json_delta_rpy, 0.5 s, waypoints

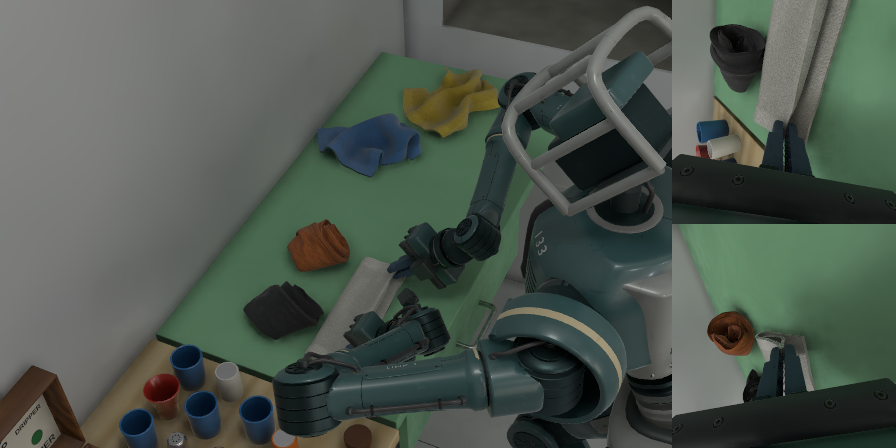R 433 -100 808, 74 0 -67, -67 0 -74, 4. L 427 120 807, 74 0 -68, -68 -1 -74, 4. Base. Camera -185 1066 2174, 39 -62 -68, -88 -47 -8

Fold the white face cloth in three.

{"right": {"position": {"x": -7.0, "y": 0.2, "z": -2.2}, "rotation": {"roll": 0.0, "pitch": -0.1, "yaw": 0.0}, "grip": 0.00}, "left": {"position": {"x": -6.7, "y": -0.2, "z": -2.0}, "rotation": {"roll": 0.0, "pitch": -0.1, "yaw": 0.0}, "grip": 0.00}}
